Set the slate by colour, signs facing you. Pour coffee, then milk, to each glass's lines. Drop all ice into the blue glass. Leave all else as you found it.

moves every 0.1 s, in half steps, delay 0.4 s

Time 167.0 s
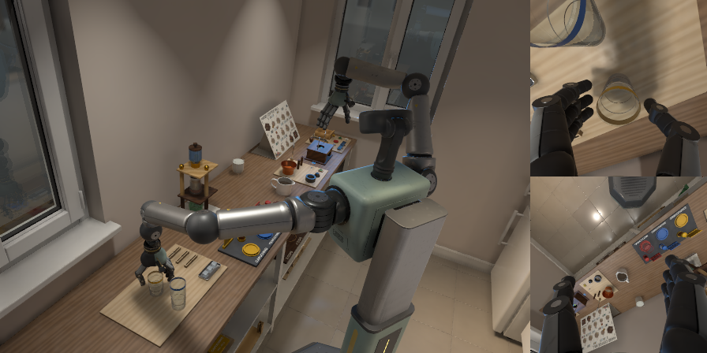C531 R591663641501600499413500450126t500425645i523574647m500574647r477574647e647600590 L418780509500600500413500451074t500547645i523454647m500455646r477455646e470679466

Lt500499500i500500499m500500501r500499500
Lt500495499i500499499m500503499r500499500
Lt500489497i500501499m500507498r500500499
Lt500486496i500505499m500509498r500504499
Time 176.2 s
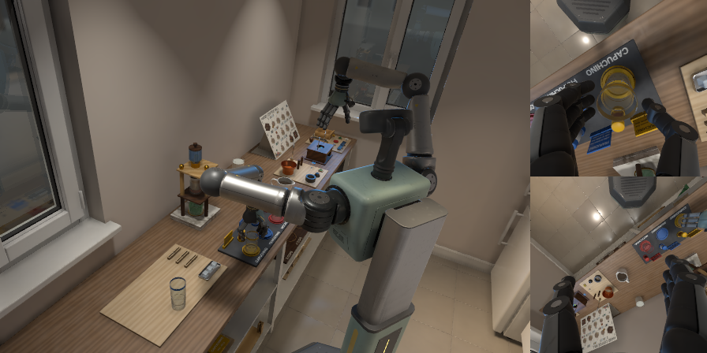C531 R591663641501600499413500450126t500425645i523574647m500574647r477574647e647600589 L508773576503600500413503451070t500544645i523458646m500457646r477457647e472672517

L400474487504478505500t500503500i500498500e490488448
L392476479504476505500
L394476472504474505500
L398478466505474507500
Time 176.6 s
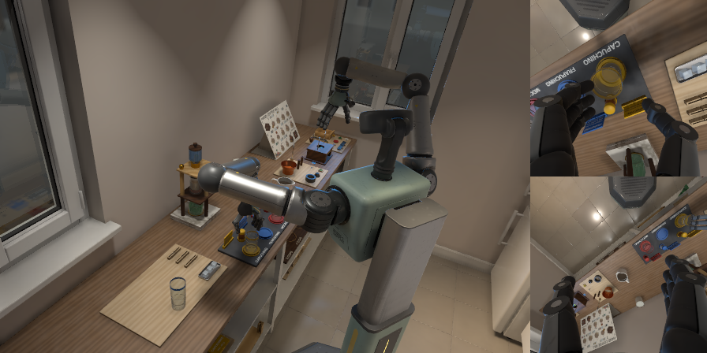C531 R591663641501600499413500450126t500425645i523574647m500574647r477574647e647599590 L498763575502600502416503445072t500545645i523455647m500456647r477456647e470665509

L405480457506472509500
L406482445506470509500
L411484430504468509500e501504433
L420486416504466509500
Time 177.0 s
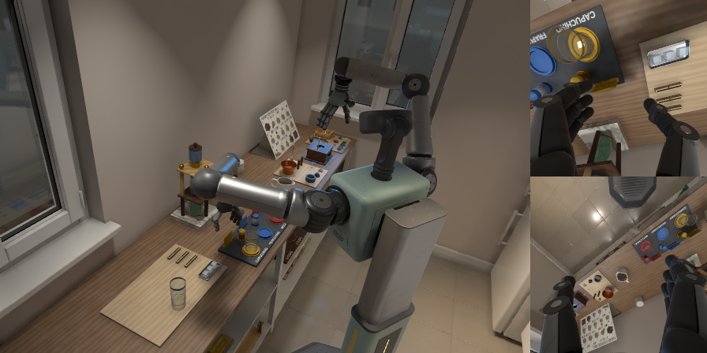C531 R591663641501600499413500450126t500425645i523574647m500574647r477574647e647600589 L474758570498600505428502431075t500547645i523454647m500454646r477454647e468665495

L434490406504466509500
L446496399503468507500
L461500395501468508500
L477502395501470508500
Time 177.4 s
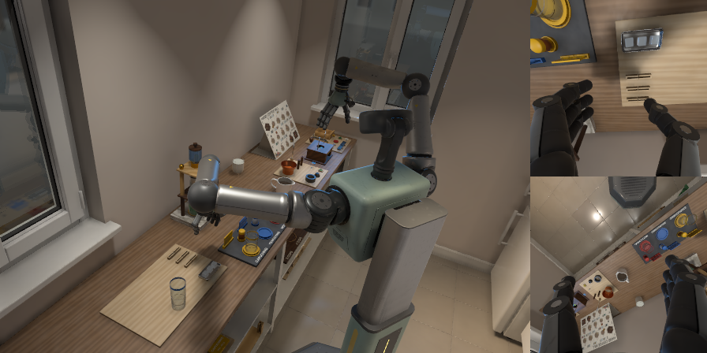C531 R591663641501600499413500450126t500425645i523574647m500574647r477574647e647600589 L453755557491599508446502416076t500547645i523454647m500454646r477454647e468667479

L489502409501476508500
L497504428500484506500
L501504439500486504500
L502504441500486504500
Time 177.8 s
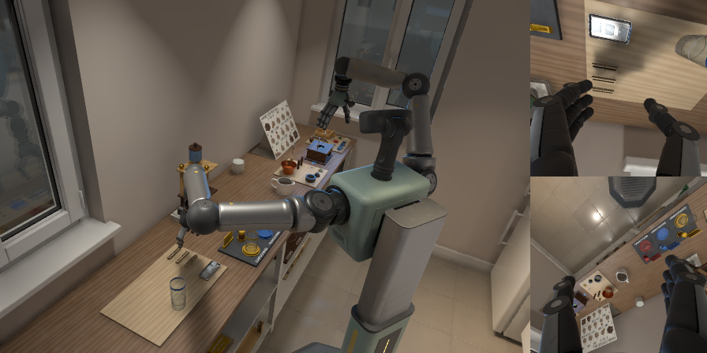C531 R591663640501600499413500450126t500425645i523574647m500574647r477574647e647600589 L442754538485599507465501406076t500547645i523454647m500454646r477454647e471672463

L506508424500484504500e531510444
L511512400500480504500e544498428
L515514399500480504500e547486431
L513514421500484504500e538482450
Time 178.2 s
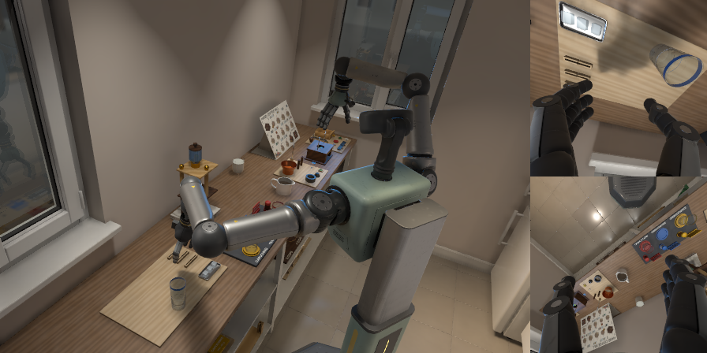C531 R591663641501600499413500450126t500425645i523574647m500574647r477574647e647600589 L440755519479598505481501402076t500547645i523454647m500454646r477454647e479679446

L510512451500490504500e525482471
L507512475499494503500e510488487
L503506492e500492500
hold
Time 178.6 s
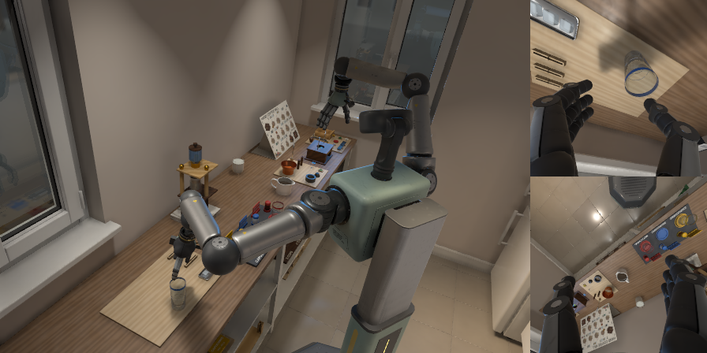C531 R591663640501600499413500450126t500425645i523574647m500574647r477574647e647600589 L442759500475597502494500400076t500547645i523454647m500454646r477454647e489677432

hold
L504498498
hold
L504502498
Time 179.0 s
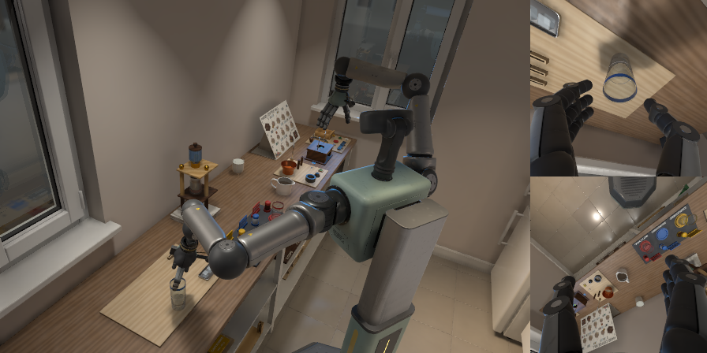C531 R591663641501600499413500450126t500425645i523574647m500574647r477574647e647600590 L442761495474597501498500400076t500547645i523454647m500454646r477454647e490675430

L501508497
L501518497e498488505
L503526497
L503530497
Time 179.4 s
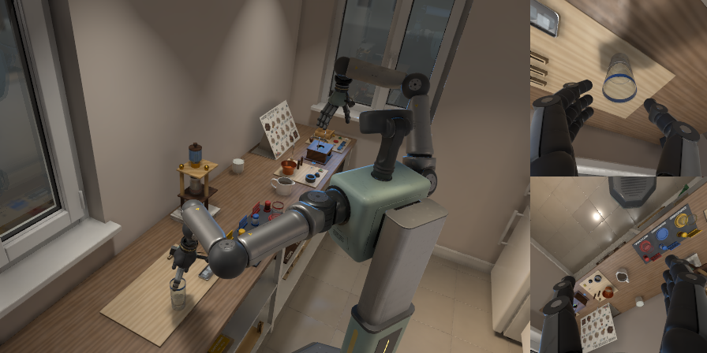C531 R591663640501600499413500450126t500425645i523574647m500574647r477574647e647600589 L442761495474597501498500400076t500547645i523454647m500454646r477454647e490675430

L501530497
L504524498
L504514498
L504508498
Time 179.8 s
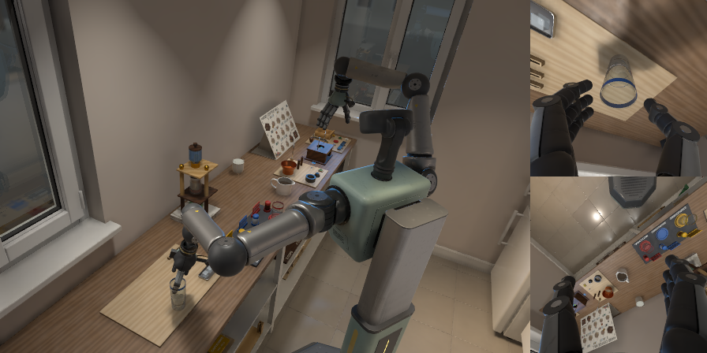C531 R591663641501600499413500450126t500425645i523574647m500574647r477574647e647600590 L442766494474597500498500400076t500547645i523454647m500454646r477454647e490673431

hold
hold
L502496499t500499500i500501500m500501500r500501500
Lt500495500i500504500m500505500r500504500
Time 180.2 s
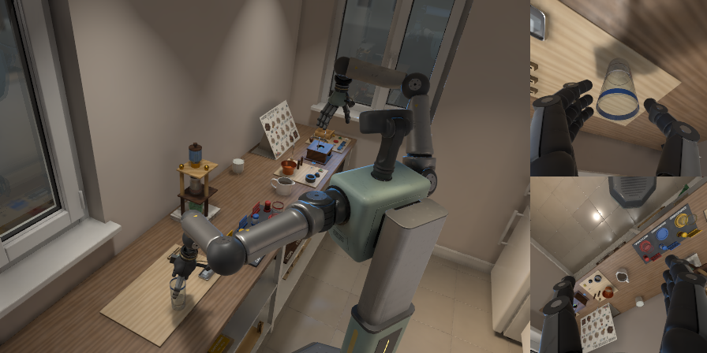C531 R591663641501600499413500450126t500425645i523574647m500574647r477574647e647600590 L442771494474597500498500400076t500547645i523454647m500454646r477454647e489674431

Lt500492500i500508500m500508500r500507500
Lt500489500i500510500m500511500r500510500
Lt500488500i500511500m500511500r500511500
Lt500488500i500512500m500512500r500512500
Lt500492500i500507500m500501500r500507500
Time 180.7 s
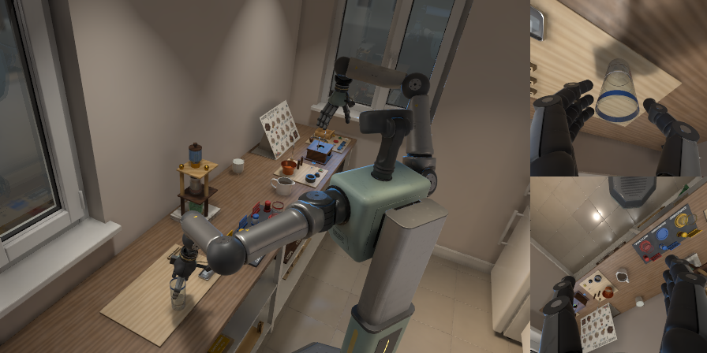C531 R591663641501600499413500450126t500425645i523574647m500574647r477574647e647600590 L442771494474597501498500400071t500545645i523456647m500457646r477456647e489674431

Lt500497499i500500499m500503499r500500499
Lt500492498i500500499m500507499r500500499
Lt500487496i500503498m500511498r500503498
Lt500488497i500504499
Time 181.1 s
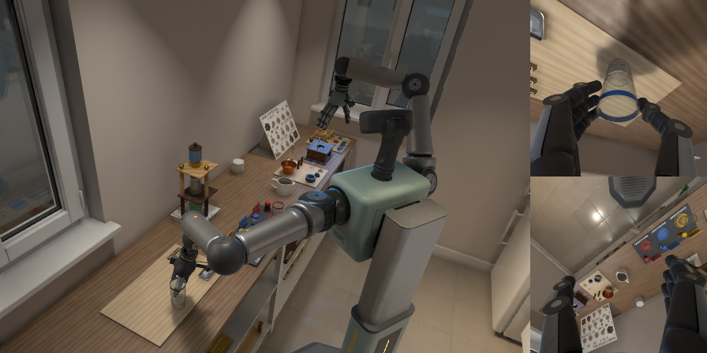C531 R591663641501600499413500450126t500425645i523574647m500574647r477574647e647600590 L442771494474597501498500400053t500535645i523470647m500465647r477470647e489674431

L502492499t500486497i500507499m500515498r500506499
L502484499t500486497
L504474500
L504466500
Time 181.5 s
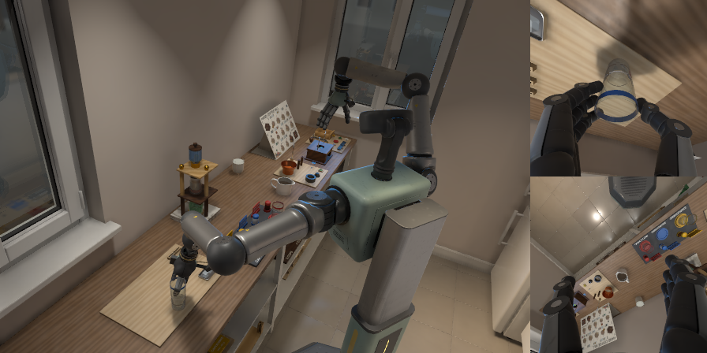C531 R591663641501600499413500450126t500425645i523574647m500574647r477574647e647600590 L442771494474597501498500400052t500533644i523470646m500464647r477471646e489674431

L504466498
L504474498
L502484499
hold
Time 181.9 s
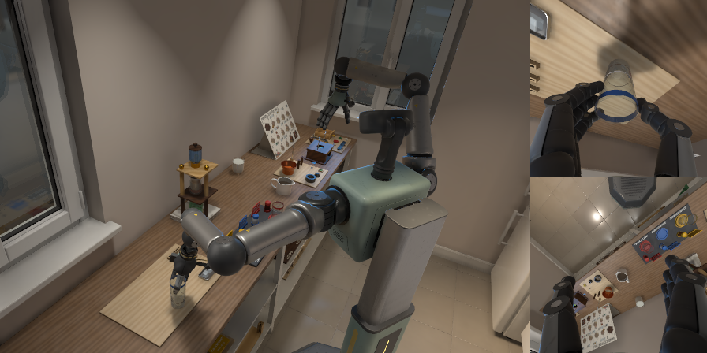C531 R591663641501600499413500450126t500425645i523574647m500574647r477574647e647600590 L442768494474597501498500400051t500533644i523471646m500464647r477472646e489673431

hold
hold
hold
hold
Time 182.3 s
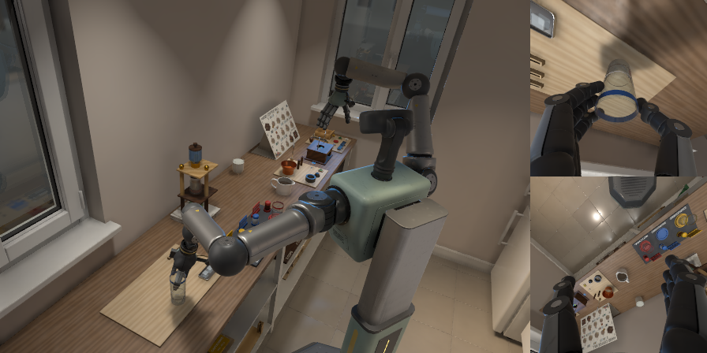C531 R591663641501600499413500450126t500425645i523574647m500574647r477574647e647600590 L442764494474597501498500400051t500533644i523471646m500464647r477472646e490673430

hold
L504496500
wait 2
L501494513500502500500
L501492528500504500500
L500488552500506500500
L499486572500508500500
L498482591500510500500
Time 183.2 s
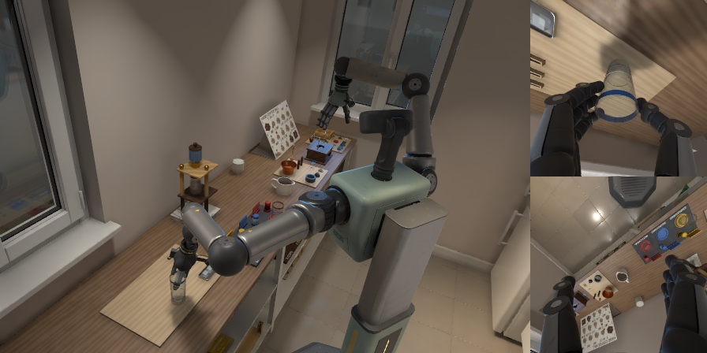C531 R591663641501600499413500450126t500425645i523574647m500574647r477574647e647600590 L442763494474597501498500400051t500533644i523471646m500464647r477472646e490673431

L502480601500512500500
L506480605500512500500
L512482603500512500500
L518482603501514502500
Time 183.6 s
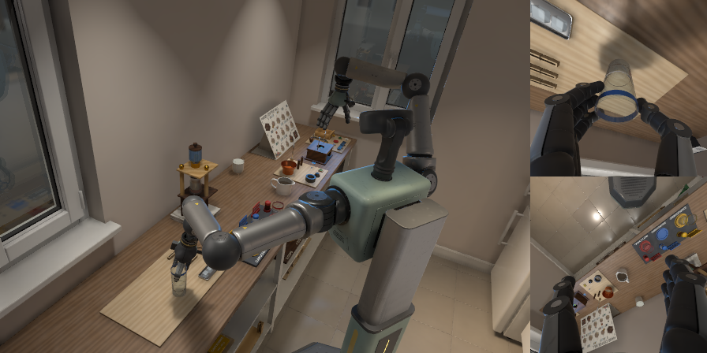C531 R591663641501600499413500450126t500425645i523574647m500574647r477574647e647600590 L442761507474597502493500400051t500533644i523471646m500464647r477472646e482675441

L524480607501516502500e468504591
Re494502500 L532480610500516500500e473492597
L540480613500516500500e476486600
Re490504497 L550478611502516499500e484478604
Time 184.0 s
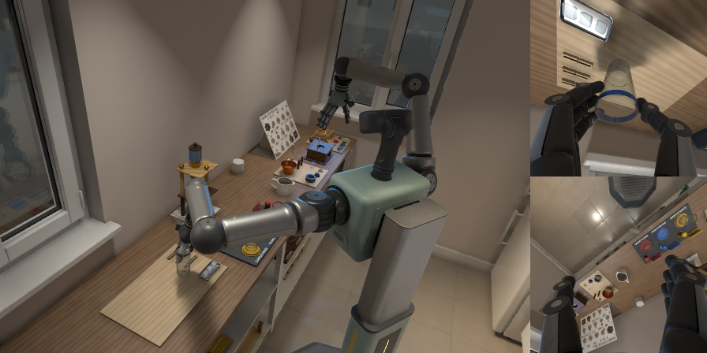C531 R591663641501600499413500450126t500425645i523574647m500574647r477574647e647600590 L442759527475597504485500401051t500533644i523471646m500464647r477472646e474677454

L559480608502518499500e493464604
L567480600500518500500e500446601
L577478594500518500500e510436604
L586478588502518499500e520432602
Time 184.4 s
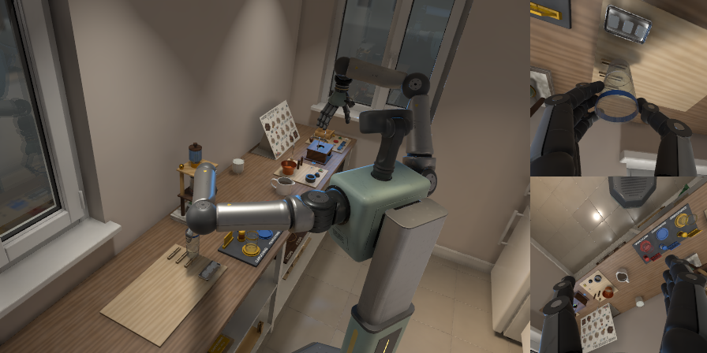C531 R591663641501600499413500450126t500425645i523574647m500574647r477574647e647600589 L450754554476597508472500404051t500533644i523471646m500464647r477472646e468674480

L590480582502516499500e527440597
L595484574500516500500e529460592
L603490566500518500500e533476590
L606496558502516499500
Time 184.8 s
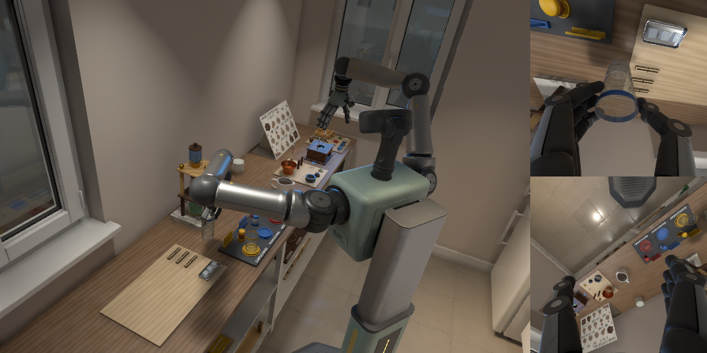C531 R591663641501600499413500450126t500425645i523574647m500574647r477574647e647600589 L462751574477597510460500408051t500533644i523471646m500464647r477472646e468665497

L609502551502516499500
L610512542500514500500
L608522536500514500500e540506577
L603534531502512499500e544514575
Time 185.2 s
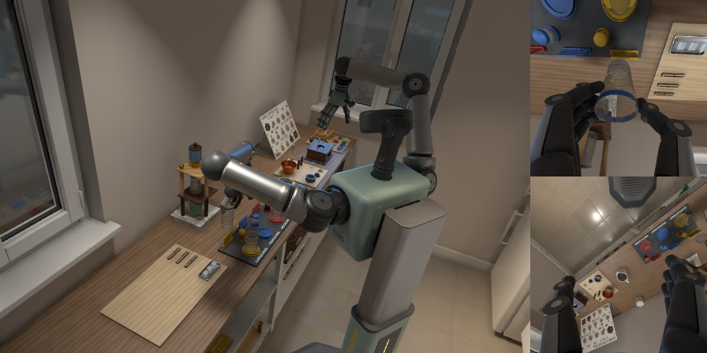C531 R591663641501600499413500450126t500425645i523574647m500574647r477574647e647600589 L485749592479597513448500415051t500533644i523471646m500464647r477472646e476655521

L597540525502512499500e543520569
L583542518499510498500
L561538512500508500500
L535530505
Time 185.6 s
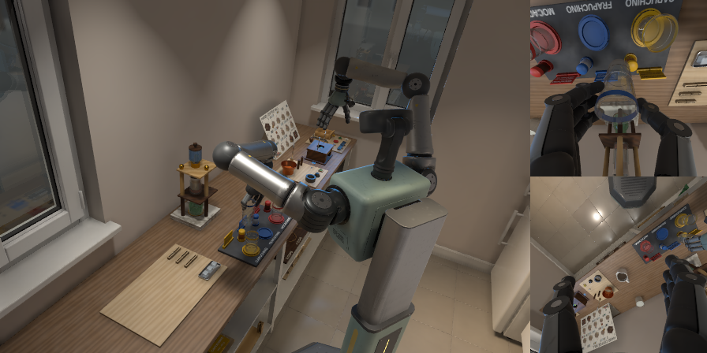C531 R591663641501600499413500450126t500425645i523574647m500574647r477574647e647600589 L506752601480597515440500420051t500533644i523471646m500464647r477472646e482656533

L513518501
L504506498
hold
hold
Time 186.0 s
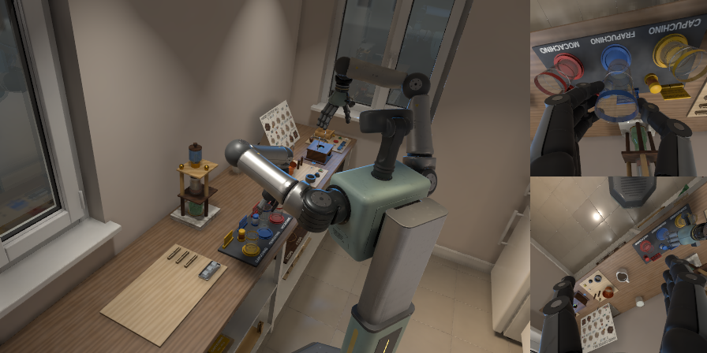C531 R591663641501600499413500450126t500425645i523574647m500574647r477574647e647600589 L524762606481597517434501425051t500533644i523471646m500464647r477472646e491661547

hold
hold
hold
L498498496
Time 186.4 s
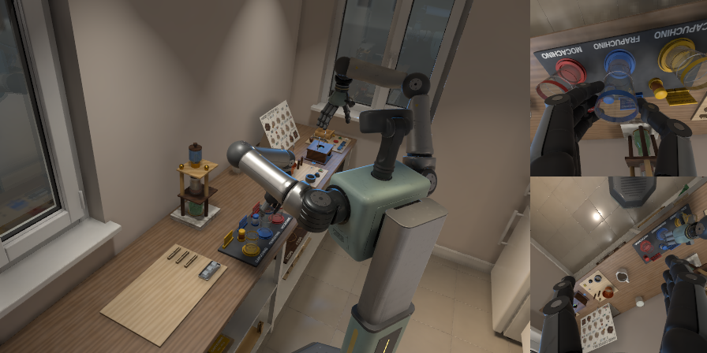C531 R591663641501600499413500450126t500425645i523574647m500574647r477574647e647600589 L525764606482597517434501425051t500533644i523471646m500464647r477472646e491662548

hold
Li500505499m500515497
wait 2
L501500497
L501504497501500497500
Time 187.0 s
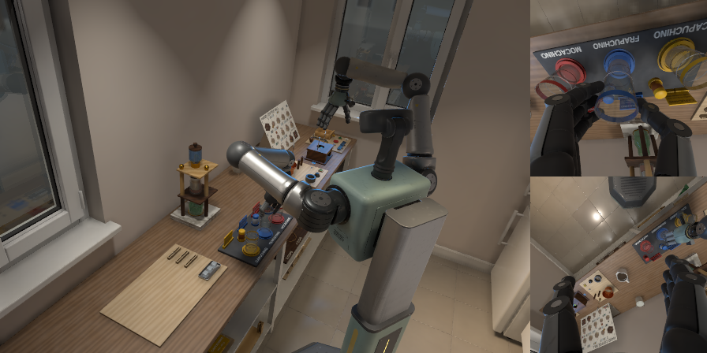C531 R591663641501600499413500450126t500425645i523574647m500574647r477574647e647600589 L525764606482597517434501425051t500533644i523471646m500464647r477472646e491662548

L500506496
L498506496
L499506498
L501506497
L501506497502500499500
L501506497
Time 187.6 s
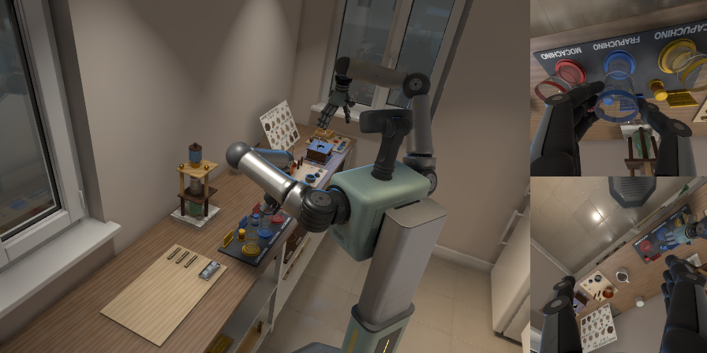C531 R591663641501600499413500450126t500425645i523574647m500574647r477574647e647600589 L525765606483597517434502425051t500533644i523471646m500464647r477472646e490663547

L500508496
L501508497
L501504497
hold
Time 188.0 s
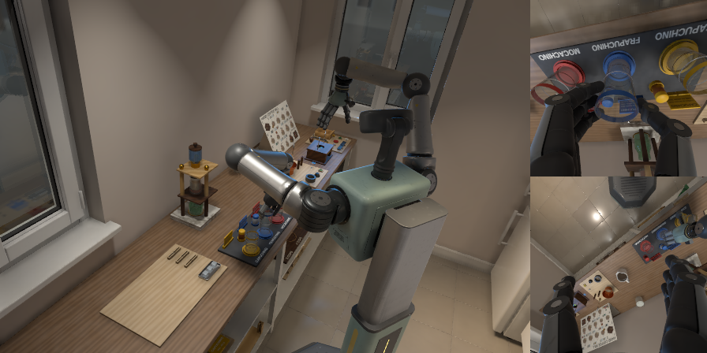C531 R591663641501600499413500450126t500425645i523574647m500574647r477574647e647600589 L525767606483597518434502425051t500533644i523471646m500464647r477472646e490664547

L501500497
hold
hold
Lt500493499i500502500m500508499r500502500
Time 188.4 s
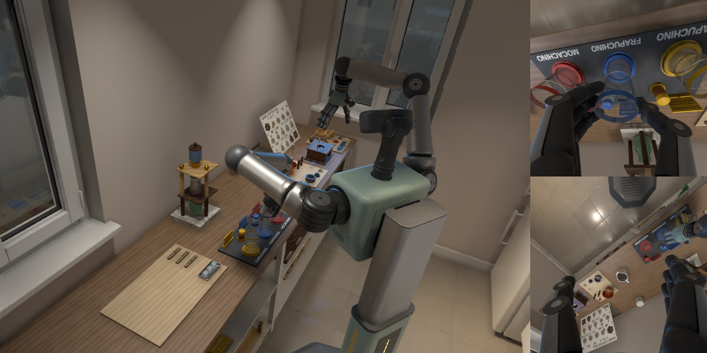C531 R591663641501600499413500450126t500425645i523574647m500574647r477574647e647600589 L525769605483597518434503425051t500533644i523471646m500464647r477472646e490666547

Lt500501500i500501500m500501500r500501500
Li500499500m500499500r500499500
hold
Lt500501500i500498500m500499500r500498500
Lm500499500
Lt500505500i500494500m500495500r500494500
Lt500508500i500489500m500491499r500489500
Lt500509500i500489500r500489500
Lm500496500r500492501
Lm500501500
hold
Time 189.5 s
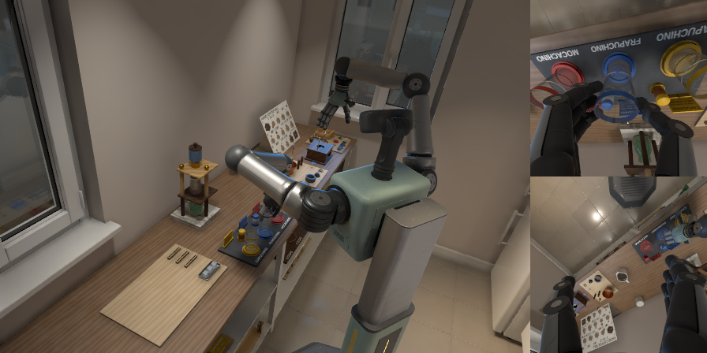C531 R591663641501600499413500450126t500425645i523574647m500574647r477574647e647600589 L525769605483597518434503425057t500536645i523468646m500461647r477469646e490666547

L502494499m500503500
L501488497
L501476497m500501500
L501462497
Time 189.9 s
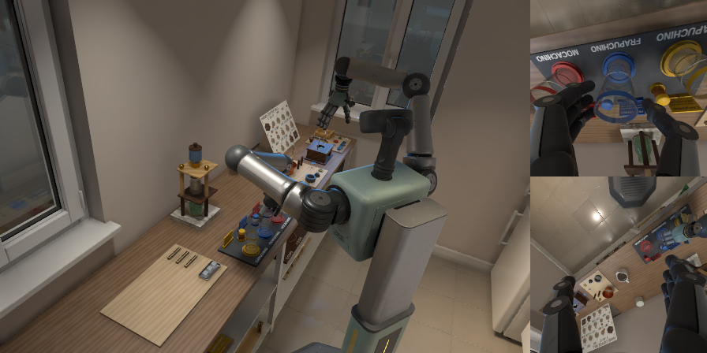C531 R591663641501600499413500450126t500425645i523574647m500574647r477574647e647600589 L525769605483597518434503425071t500544645i523458646m500455646r477457647e490666547

L502452499
L502452499e502468495
L502460499t500503500i500496500m500497500r500497499
L502470499t500507500i500493500m500494500r500493499
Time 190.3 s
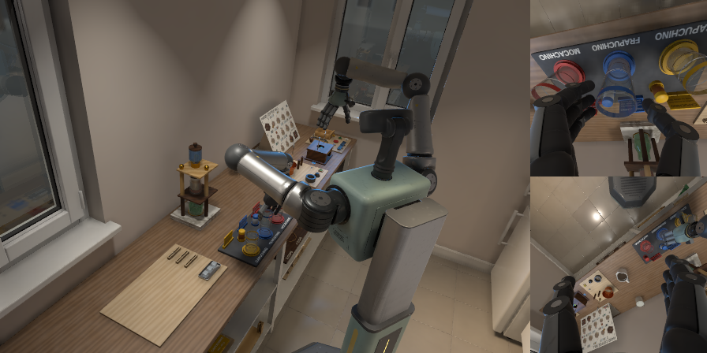C531 R591663641501600499413500450126t500425645i523574647m500574647r477574647e647600589 L525764605483597518434503425070t500544645i523458646m500457646r477457647e489663546

L500482500t500510500i500490500m500491500r500490500
Lt500512500i500489500m500489500r500489500
L501498497t500512500i500488500m500488500r500489500
Lt500513500i500489500m500489500r500489500
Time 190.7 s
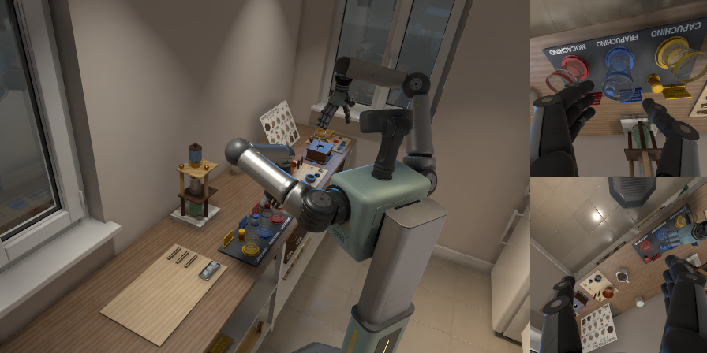C531 R591663641501600499413500450126t500425645i523574647m500574647r477574647e647600589 L525756605483597518434503425075t500547645i523455646m500455646r477455646e490657545

Lt500509500
Lm500496500
Lt500502500
hold
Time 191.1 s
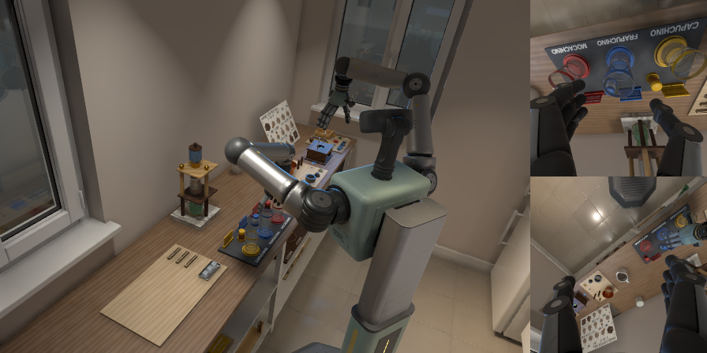C531 R591663641501600499413500450126t500425645i523574647m500574647r477574647e647600589 L525755606483597518434503425101t500560645i523441646m500441647r477441647e490657545

B500499500
B501496502
B502490506
B504483510
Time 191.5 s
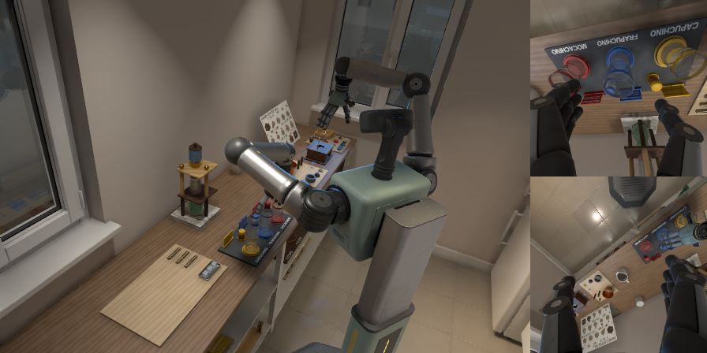C531 R591663641501600499413500450126t500425645i523574647m500574647r477574647e647600589 L525755605483597518434503425110t500564645i523438646m500437647r477437647e490657545

B506477513
B507471515
B508466518
B509461522
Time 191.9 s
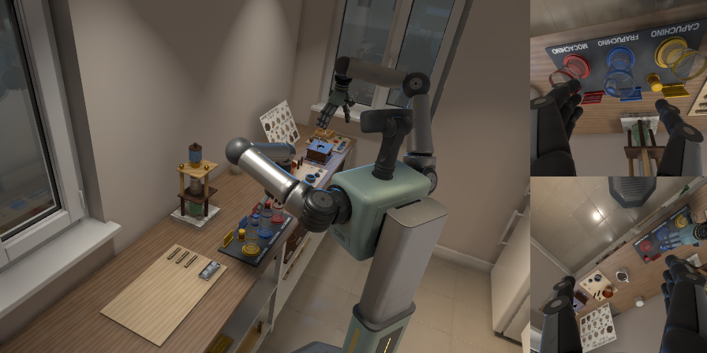C531 R591663642501600499414501449126t500425645i523574647m500574647r477574647e649600593 L525755606483597518435503424110t500565645i523438646m500437647r477437647e492657545

B511457525
B512451527
B513448529
B515443532
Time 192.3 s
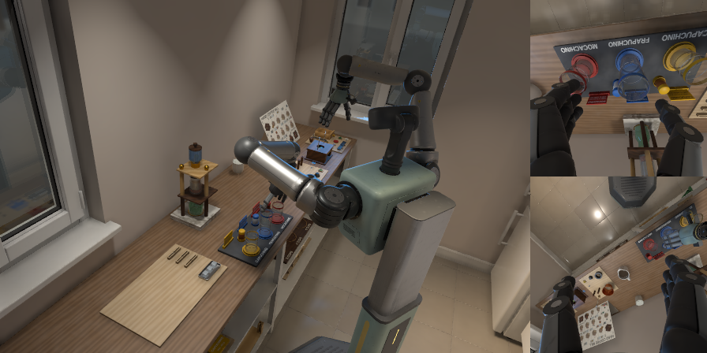C531 R595663652501600499417500444126t500425645i523574647m500574647r477574647e654600605 L531755612482597517440503420110t500565645i523438646m500437647r477437647e500657549

B516440534
B516437535
B517435536
B518433537
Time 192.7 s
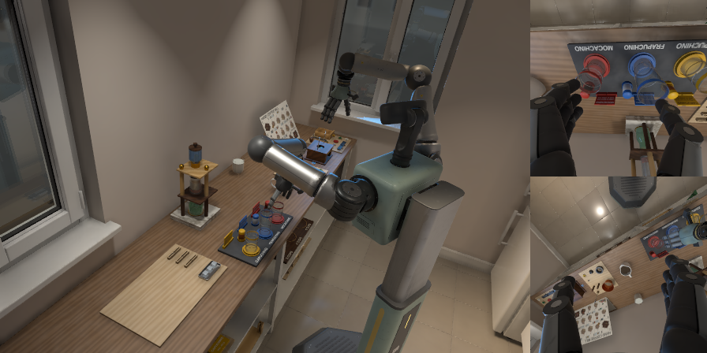C531 R598663664501600499422500438126t500425645i523574647m500574647r477574647e660600619 L537755619481597516446503416110t500565645i523438646m500437647r477437647e510657553

B519431539
B519429540
B519428541
B518429540
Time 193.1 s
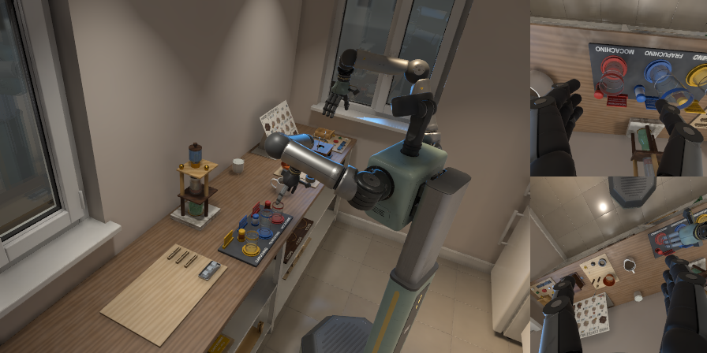C531 R601663684501600499430500429126t500425645i523574647m500574647r477574647e669600650 L546755633479597513456503410110t500565645i523438646m500437647r477437647e529657565

B518430539
L500498496 B518430539
B518432539
B517435537
